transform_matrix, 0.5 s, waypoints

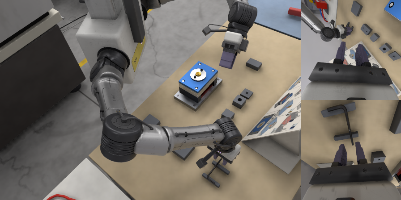R 486 -410 54, 0 0 -100, -87 50 0, 27. L 469 -153 256, -20 -74 -64, 17 62 -77, 30. Base. Camera 459 -827 967, -25 55 -80, 96 22 -15
right matrix: -0.497 -0.868 -0.002 0.486 -0.868 0.497 -0.003 -0.410 0.003 0.001 -1.000 0.054; gripper: 0.027
left matrix: -0.964 0.170 -0.203 0.469 0.265 0.616 -0.742 -0.153 -0.001 -0.769 -0.639 0.256; gripper: 0.030
base: 0.000 0.000 0.000

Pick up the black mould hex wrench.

right matrix: -0.489 -0.872 -0.002 0.486 -0.872 0.489 -0.003 -0.400 0.003 0.000 -1.000 0.046
left matrix: -0.964 0.170 -0.203 0.468 0.265 0.616 -0.742 -0.153 -0.001 -0.769 -0.639 0.255
